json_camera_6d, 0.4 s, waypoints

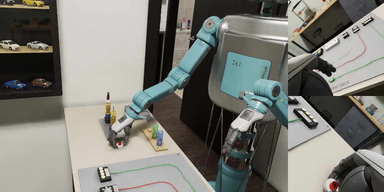R -109 215 1119, -6 92 38, -92 10 -38, 24, tips 15 27 125, 24 66 126, 7 65 125. L 320 174 874, -6 92 38, 76 -20 61, 96, tips 15 12 123, 21 -106 124, 4 -106 125. Base. Camera 645, 6 -92 -38
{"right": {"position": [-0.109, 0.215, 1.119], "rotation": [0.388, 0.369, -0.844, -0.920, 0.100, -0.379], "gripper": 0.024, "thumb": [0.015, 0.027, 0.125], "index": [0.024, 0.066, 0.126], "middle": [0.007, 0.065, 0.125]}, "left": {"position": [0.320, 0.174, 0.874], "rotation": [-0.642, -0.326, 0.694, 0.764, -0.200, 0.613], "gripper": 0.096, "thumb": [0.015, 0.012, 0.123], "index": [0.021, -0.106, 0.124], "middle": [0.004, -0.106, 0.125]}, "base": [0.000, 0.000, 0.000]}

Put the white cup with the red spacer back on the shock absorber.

{"right": {"position": [-0.110, 0.178, 1.113], "rotation": [0.388, 0.369, -0.844, -0.920, 0.100, -0.379], "gripper": 0.007, "thumb": [0.016, 0.038, 0.122], "index": [0.024, 0.060, 0.124], "middle": [0.006, 0.061, 0.124]}, "left": {"position": [0.320, 0.174, 0.874], "rotation": [-0.642, -0.326, 0.694, 0.764, -0.200, 0.613], "gripper": 0.096, "thumb": [0.015, 0.012, 0.123], "index": [0.021, -0.106, 0.124], "middle": [0.004, -0.106, 0.125]}, "base": [0.000, 0.000, 0.000]}
